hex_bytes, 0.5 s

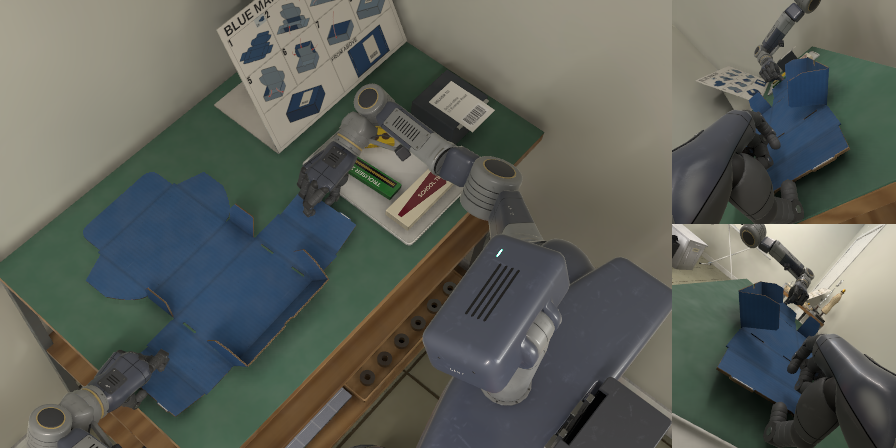R -7 1580 992, -27 90 -34, -57 -43 -70, 23, tips 17 21 105, 16 75 107, 6 43 74, -10 40 66, -22 39 60. L -295 1579 634, 27 90 34, -56 44 -71, 25, tips 16 -20 106, 16 -76 107, 6 -44 74, -10 -40 66, -22 -39 60. Base. Camera 1604, 2 85 52, 100 -2 0

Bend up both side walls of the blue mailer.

825A0E742A2580A813C537EA7F08098008008008008008008008008008008008007F15DE7405C680D82DC297F881280B800800800800800800800800800800800800800800800
